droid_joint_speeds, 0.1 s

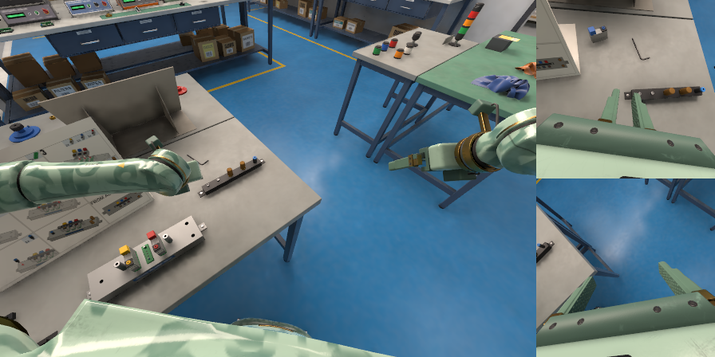R joints 63 67 -57 120 84 -83 -116, 510 -297 242, 54 12 -83, 20 -98 -1, 110. L joints 66 59 -86 126 61 -107 -45, 463 308 140, 54 31 -79, 50 -87 0, 22. Torso joints 351. Base. Camera 135 11 601, 61 9 -78, 15 -99 0

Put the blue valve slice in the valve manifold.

[0.00, 0.00, 0.00, 0.01, 0.00, -0.01, 0.01, 0.00, 0.00, 0.05, 0.04, -0.18, -0.03, 0.09, 0.01, 0.80, 0.000, 0.000, 0.000, 0.00]
